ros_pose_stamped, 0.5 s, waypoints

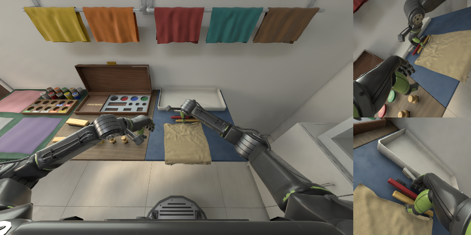R 611 -43 818, 0 0 -100, 100 -1 0, 52, tips 15 14 124, 21 80 125, 4 81 126, -13 80 122, -28 83 109. L 422 141 923, 9 -5 -99, -85 51 -11, 30, tips 15 -24 124, 21 -69 125, 4 -69 126, -13 -70 121, -28 -72 109. Base. Head 0 49. Camera 102 2 1405, 66 0 -75, 0 -100 0
right_pose: {position: {x: 0.6113, y: -0.0427, z: 0.8179}, orientation: {x: -0.710, y: -0.704, z: -0.001, w: 0.002}}
right_gripper: {position: 0.0518}
right_thumb: {thumb_x: 0.0148, thumb_y: 0.0135, thumb_z: 0.1239}
right_index: {index_x: 0.0209, index_y: 0.0798, index_z: 0.1254}
right_middle: {middle_x: 0.0038, middle_y: 0.0807, middle_z: 0.1257}
right_ring: {ring_x: -0.0128, ring_y: 0.0803, ring_z: 0.1217}
right_little: {little_x: -0.0277, little_y: 0.0827, little_z: 0.1093}
left_pose: {position: {x: 0.4225, y: 0.1406, z: 0.9231}, orientation: {x: -0.494, y: 0.868, z: -0.046, w: 0.028}}
left_gripper: {position: 0.0303}
left_thumb: {thumb_x: 0.0149, thumb_y: -0.0240, thumb_z: 0.1243}
left_index: {index_x: 0.0210, index_y: -0.0693, index_z: 0.1251}
left_middle: {middle_x: 0.0039, middle_y: -0.0693, middle_z: 0.1255}
left_ring: {ring_x: -0.0127, ring_y: -0.0699, ring_z: 0.1215}
left_little: {little_x: -0.0276, little_y: -0.0719, little_z: 0.1089}
base: {forward: 0.0000, left: 0.0000, turn_left: 0.000}
head: {pan: 0.002, tilt: 0.850}

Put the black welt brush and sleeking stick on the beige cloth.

right_pose: {position: {x: 0.6115, y: -0.0431, z: 0.8183}, orientation: {x: -0.711, y: -0.704, z: -0.001, w: 0.002}}
right_gripper: {position: 0.0370}
right_thumb: {thumb_x: 0.0149, thumb_y: 0.0205, thumb_z: 0.1240}
right_index: {index_x: 0.0209, index_y: 0.0712, index_z: 0.1254}
right_middle: {middle_x: 0.0038, middle_y: 0.0712, middle_z: 0.1250}
right_ring: {ring_x: -0.0128, ring_y: 0.0716, ring_z: 0.1217}
right_little: {little_x: -0.0277, little_y: 0.0737, little_z: 0.1093}
left_pose: {position: {x: 0.4225, y: 0.1405, z: 0.9231}, orientation: {x: -0.494, y: 0.868, z: -0.045, w: 0.028}}
left_gripper: {position: 0.0304}
left_thumb: {thumb_x: 0.0149, thumb_y: -0.0241, thumb_z: 0.1243}
left_index: {index_x: 0.0210, index_y: -0.0693, index_z: 0.1250}
left_middle: {middle_x: 0.0043, middle_y: -0.0691, middle_z: 0.1253}
left_ring: {ring_x: -0.0127, ring_y: -0.0703, ring_z: 0.1220}
left_little: {little_x: -0.0277, little_y: -0.0716, little_z: 0.1088}
